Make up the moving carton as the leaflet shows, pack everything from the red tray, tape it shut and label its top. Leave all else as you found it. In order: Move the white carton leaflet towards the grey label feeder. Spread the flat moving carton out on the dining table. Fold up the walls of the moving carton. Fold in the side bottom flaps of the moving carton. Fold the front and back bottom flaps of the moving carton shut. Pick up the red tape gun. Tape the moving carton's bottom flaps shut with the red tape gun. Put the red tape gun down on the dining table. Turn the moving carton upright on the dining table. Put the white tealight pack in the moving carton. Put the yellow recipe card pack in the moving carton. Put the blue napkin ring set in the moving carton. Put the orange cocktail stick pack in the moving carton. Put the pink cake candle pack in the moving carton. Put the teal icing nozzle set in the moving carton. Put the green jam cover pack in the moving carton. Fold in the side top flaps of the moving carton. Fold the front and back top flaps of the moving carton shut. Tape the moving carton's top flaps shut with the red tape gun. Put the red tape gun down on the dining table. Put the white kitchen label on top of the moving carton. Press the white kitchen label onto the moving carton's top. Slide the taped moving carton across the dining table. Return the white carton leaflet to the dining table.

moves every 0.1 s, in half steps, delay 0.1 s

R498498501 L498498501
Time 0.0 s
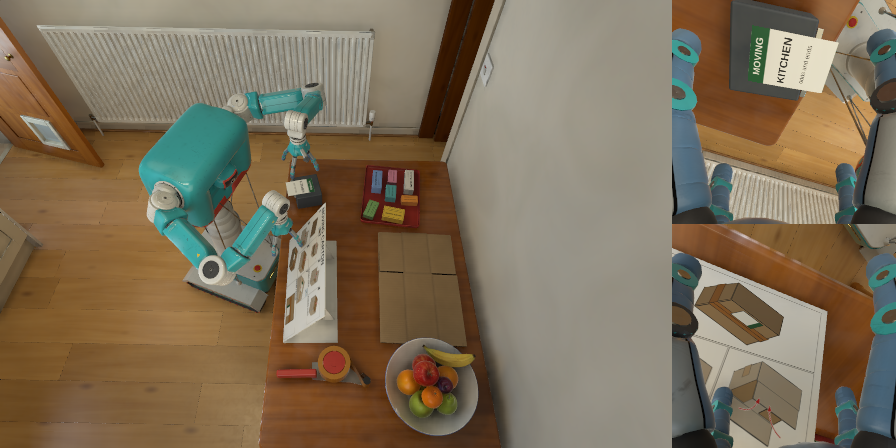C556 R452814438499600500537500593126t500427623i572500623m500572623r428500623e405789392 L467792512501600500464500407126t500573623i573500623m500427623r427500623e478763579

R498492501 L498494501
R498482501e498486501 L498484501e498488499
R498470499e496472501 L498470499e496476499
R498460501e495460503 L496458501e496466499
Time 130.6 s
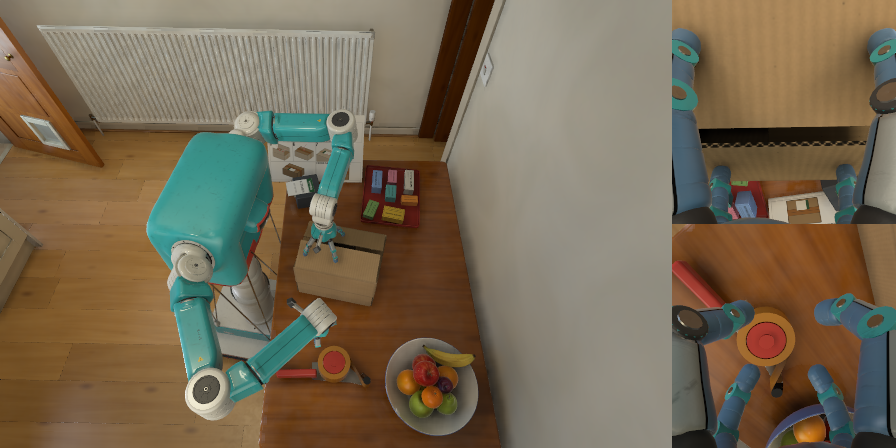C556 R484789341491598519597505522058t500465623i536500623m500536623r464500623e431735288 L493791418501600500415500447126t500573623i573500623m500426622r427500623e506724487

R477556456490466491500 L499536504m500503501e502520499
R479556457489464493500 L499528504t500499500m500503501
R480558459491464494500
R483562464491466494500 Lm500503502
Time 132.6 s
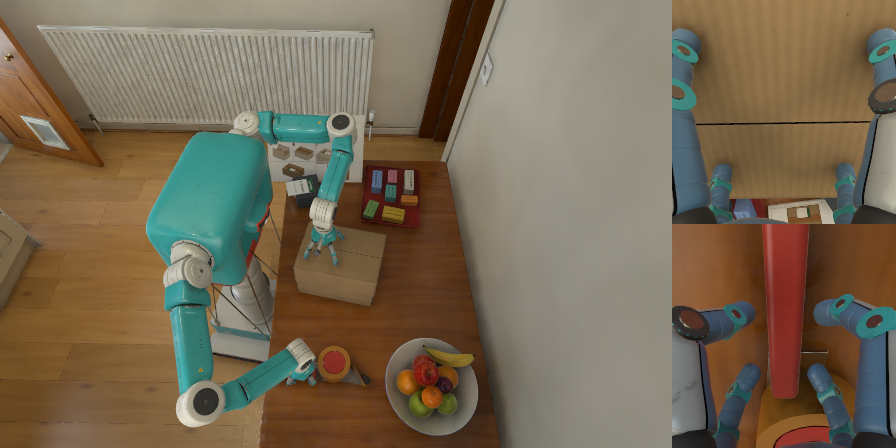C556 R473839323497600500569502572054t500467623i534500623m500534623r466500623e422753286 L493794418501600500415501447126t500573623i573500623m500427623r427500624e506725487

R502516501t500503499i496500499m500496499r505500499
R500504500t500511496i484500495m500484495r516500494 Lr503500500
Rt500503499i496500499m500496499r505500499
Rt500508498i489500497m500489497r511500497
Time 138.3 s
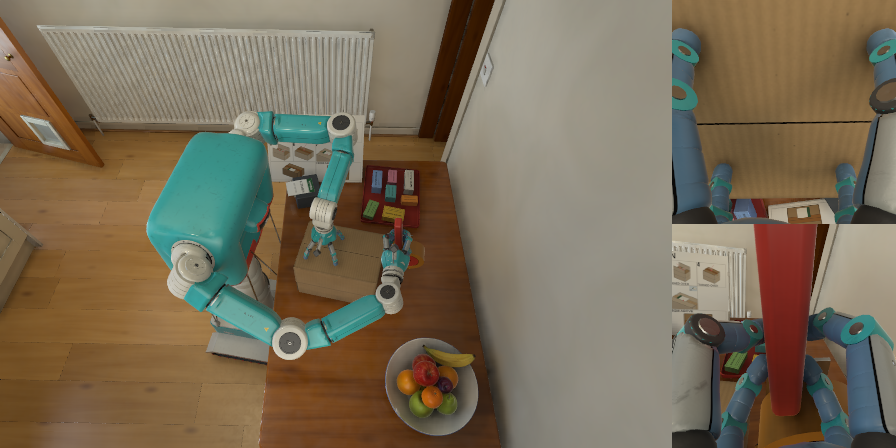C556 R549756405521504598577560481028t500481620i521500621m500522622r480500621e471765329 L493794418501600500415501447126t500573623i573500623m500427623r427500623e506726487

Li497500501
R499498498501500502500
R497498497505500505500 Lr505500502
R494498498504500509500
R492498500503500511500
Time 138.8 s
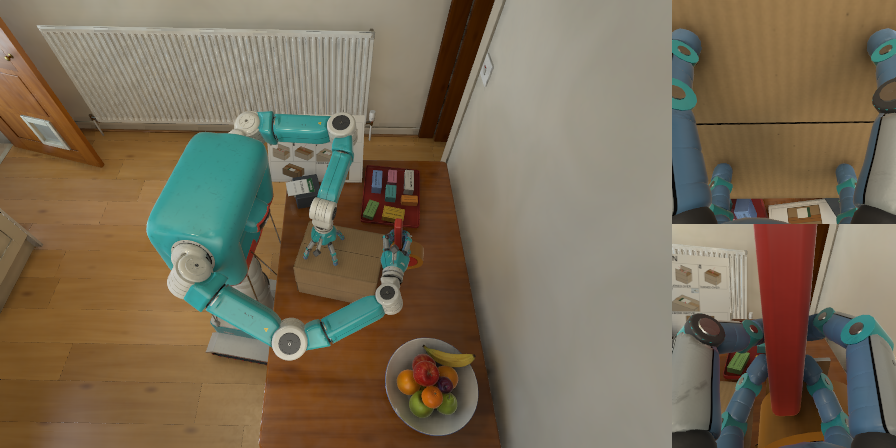C556 R549757405521503598576563482028t500481620i521500621m500522622r480500621e470765329 L493794418501600500415501447126t500573623i573500623m500427623r427500622e506726487

R491498502503500511500
R492500500503500511500t500523487m500460463r539500467 Lr505500503
R493498502502500509500
Ri463500471
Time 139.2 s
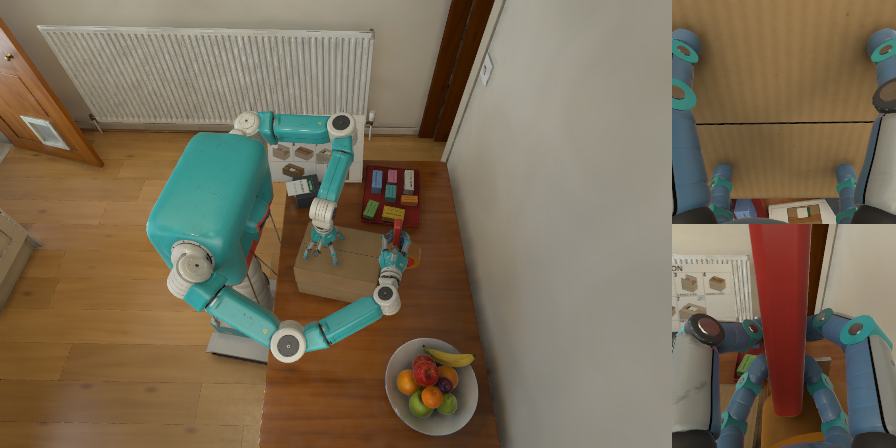C556 R548757404521503598571568482029t500480621i520500621m500522622r480500621e469766328 L493794418501600500415501447126t500573623i573500623m500427623r427500623e506726487

hold
hold
R489496503 Lt500496502
R484494504
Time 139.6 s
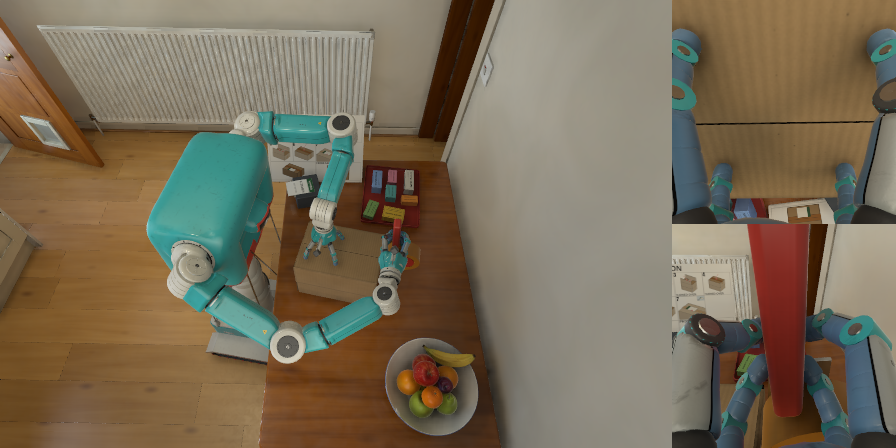C556 R547757405522503598571568482029t500480621i520500621m500522622r480500621e469766327 L493794418501600500415501447126t500573623i573500623m500427623r427500623e506726487

R488480505e499486489
R493464504
R493454502 Lr505500501
R493458502
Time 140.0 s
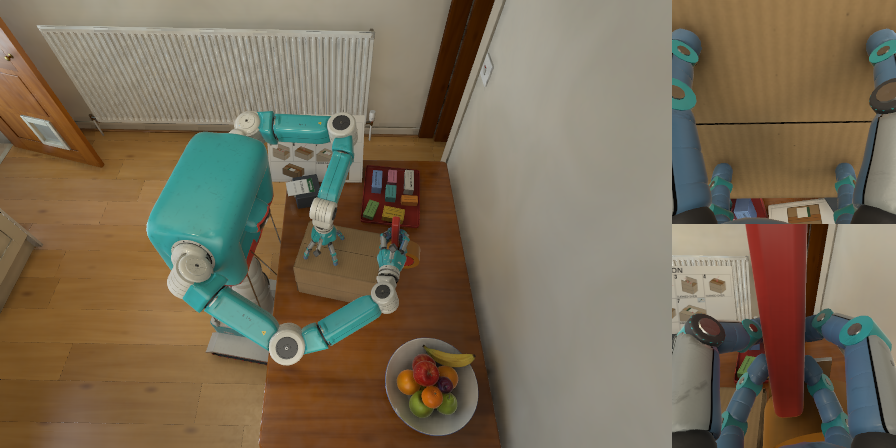C556 R546752405522503598572567482029t500480621i520500621m500522622r480500621e469763325 L493794418501600500415501447126t500573623i573500623m500427623r427500624e506726487

R495456505
R495454505
R493450502502498507500
R489450503503498505500
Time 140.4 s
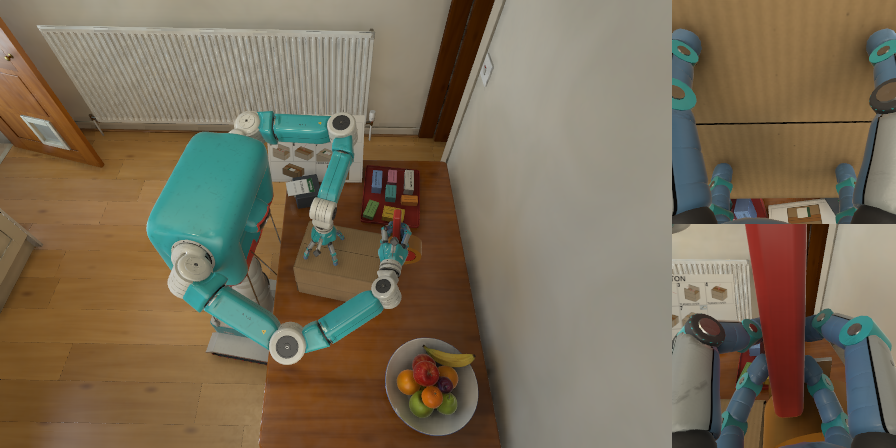C556 R546744405522503598572567482029t500480621i520500621m500522622r480500621e471758325 L493794418501600500415501447126t500573623i573500623m500427623r428500623e506726487

R486468505501500502500 Lm500507502
R485482502500500500500
R489494501 Lt500496501
hold
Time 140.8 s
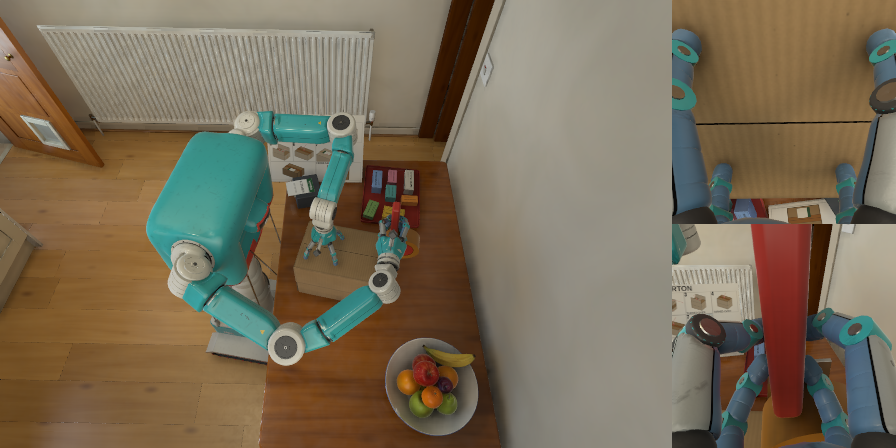C556 R543738406521503598571568483028t500480621i521500621m500522622r480500621e470757323 L493794418501600500415501447126t500573623i573500623m500427623r427500623e506726487

hold
Rt500522487m500459462 Lr504500502
hold
R498500499 Lm500507503
R496504501
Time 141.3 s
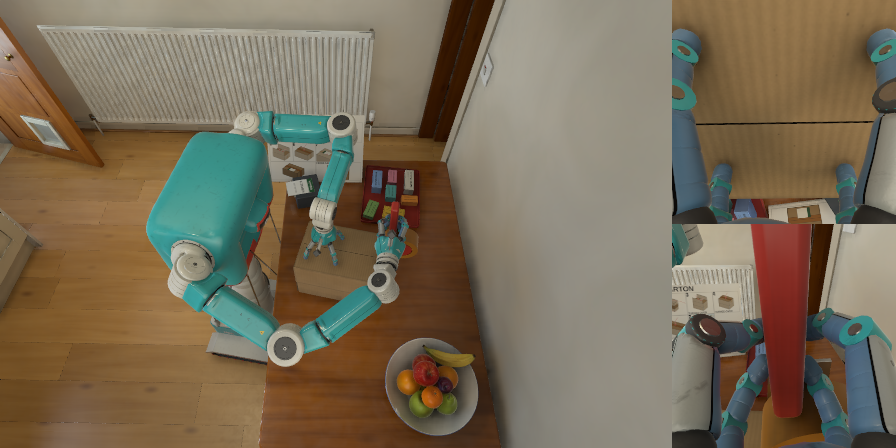C556 R543738406521503598571568483028t500480621i521500621m500522622r480500621e470757323 L493794418501600500415501447126t500573623i573500623m500427623r427500623e506726487

R494506500499500498500
R494506500
R494508500
R493508502501500498500 Lr505500503
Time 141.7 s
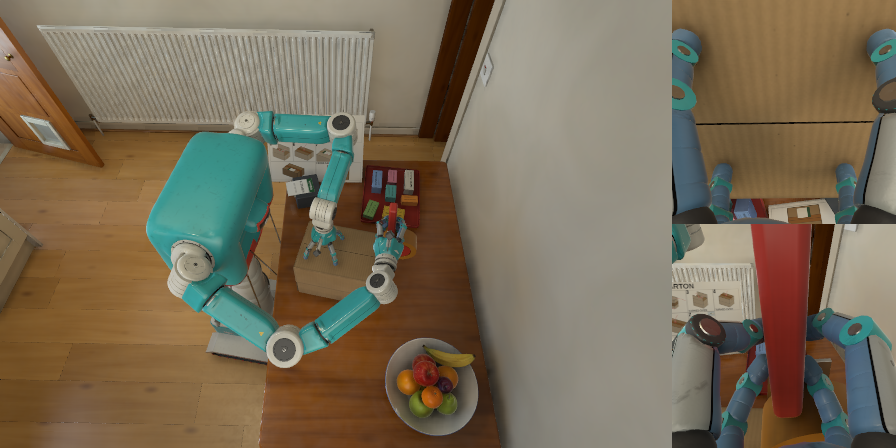C556 R542740406521503598571568482028t500480621i521500621m500522622r480500621e469758322 L493794418501600500415501447126t500573623i573500623m500427623r427500623e506726487

R500496500500500500500 L500498500500500500500t500496502
hold
Li498500501r504500501
Lt500498501i500500501m500503501
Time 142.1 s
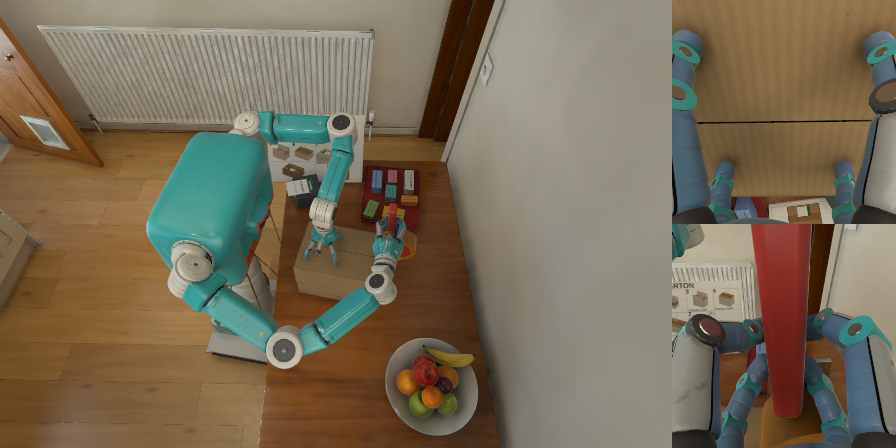C556 R542741406521503598571568482028t500480621i521500621m500522622r480500621e469758322 L493794418501600500415501447126t500571624i572500623m500430624r428500624e506725487

Lt500499500
R498496501501500498500m500459461r538501468 Lm500502501
Li498500500m500503500r503500500
R489500503497500495500 L500474508t500491500i490500499m500508499r509500499
R474504505494500492500 L502440521498496499500t500489499i489500499m500510499r511500499
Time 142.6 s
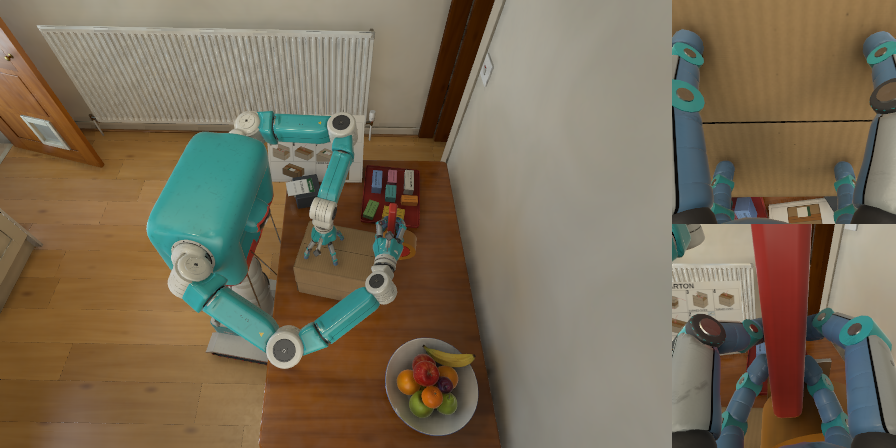C556 R542741406521503598571568482028t500480621i521500621m500522622r480500621e469759322 L493793418501600500415501447126t500570624i571500624m500431624r430500624e506724488

R454506510492500490500 L506432547492488498500t500491499i491500499m500509499r510500499
R437506512494500490500 L511452573486478498500t500493499i491500499m500510499r510500499
R434508513496498484500 L518472588482474497500t500494500i490500500m500511500r511500500
R436510514494498478500 L523482589480472497500t500495500i489500500m500511500r512500500
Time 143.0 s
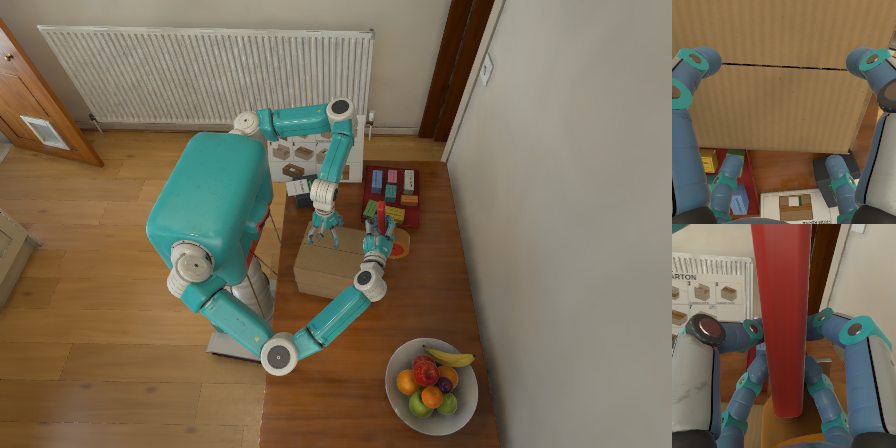C556 R531741408521505598577561480028t500480621i521500621m500522622r480500621e464760315 L495782430503600492422497438099t500557623i557500623m500445623r445500623e505719508

R439512512493500473500 L542486574482472497500t500494500i489500500m500512500r512500500
R439514512493500471500 L564488555482472499500t500493500i489500500m500511500r512500500
R441518511493500471500e472510474 L581490528480472497500t500492500i489500500m500512500r512500500
R444522509493500471500 L589494508480470497500t500492500i488500500m500512500r512500500e489512534
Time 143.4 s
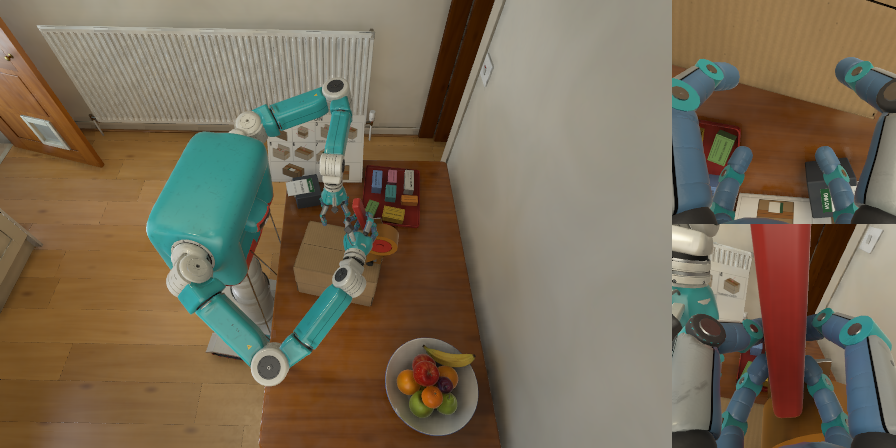C556 R520742411522505597587545478028t500480621i521500621m500522622r480500621e459763311 L504779443507598480434490425081t500551623i545500623m500456623r457500623e501720525

R444526509493500471500 L590494496482472497500t500492500i488500500m500512500r511500500e496510514
R445528510491500471500 L592496490482472497500t500489500i493500500m500506500r505500500e501514502
R447532511491500473500t500522488i462501470m500459460r538501468 L590498481480472497500t500488500i494500500m500505500r504500500
R447534511493500473500 L586498472480472497500t500490499i497500499m500503499
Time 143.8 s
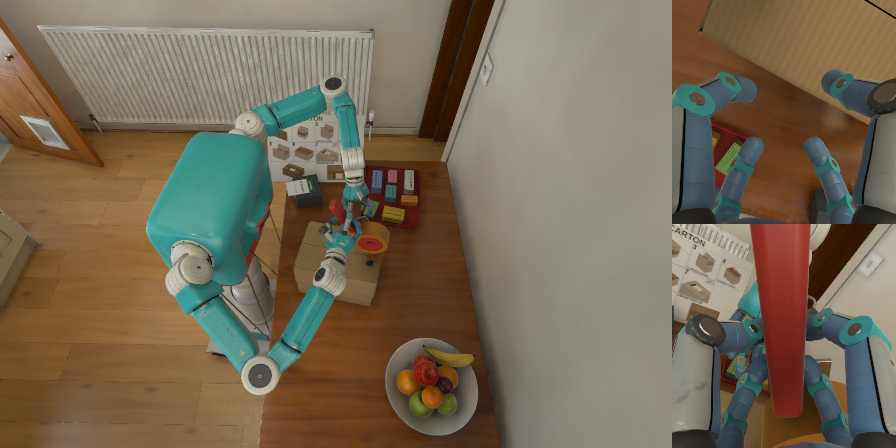C556 R506747413524504597595519476029t500480621i521500621m500522622r480500621e452765306 L527779443516593468454478414055t500538623i532500624m500469623r469500623e500724529

R448538509493500473500 L578500457480470497500t500485495i475500490m500524490r524500490
R450542509493500473500 L570500442483470495500t500496500i498500500m500501500r501500500
R452544508493500473500i463501471r538501468 L565502435486480496500m500495502
R454546508492500475500 L563504430492490498500
